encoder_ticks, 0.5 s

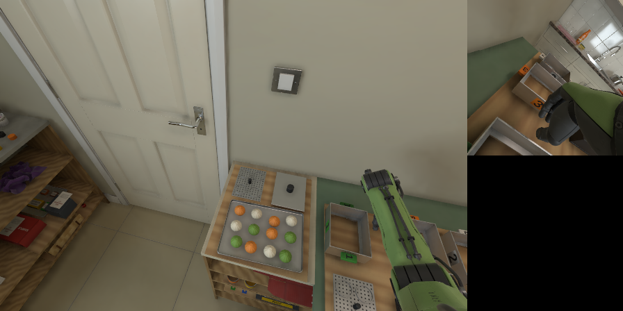R joints 17 35 64 -98 96, 394 -532 103, -12 10 -99, -42 -91 -4, 18, tips 15 30 124, 24 63 126, 6 63 125, -10 40 66. Torso joints 867. Base. Camera 128 -10 821, 67 -8 -74, -11 -99 0
2242,2443,2772,930,3143,18,15,30,124,24,63,126,6,63,125,-10,40,66,867,0,0,2048

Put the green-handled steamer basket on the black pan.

2236,2421,2807,890,3178,18,15,31,125,24,64,126,6,63,125,-10,40,66,867,0,0,2048
